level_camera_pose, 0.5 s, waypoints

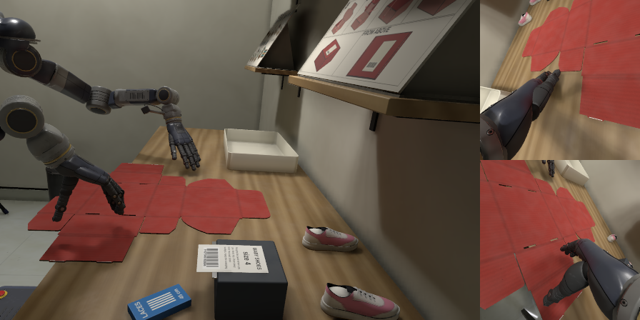R -303 340 622, -2 100 -8, 76 7 64, 96, tips 15 -12 123, 21 106 124, 4 106 125, -13 107 122, -28 104 102. L -211 371 1102, -12 99 10, -69 -16 71, 30, tips 55 -104 75, 27 -144 96, 5 -153 102, -18 -145 98, -39 -121 88. Base. Camera 1193, 3 30 95, 100 -9 0
R424585405498600492576507564096t500500500i500500500m500500500r500500500l500500500 L447593525488599510431484571030t500500500i500500500m500500500r500500500l500500500 B500500500

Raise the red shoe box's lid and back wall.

R412586420508599493550502587096m500499500 L461594530495600508447491584029m500501501l500498497
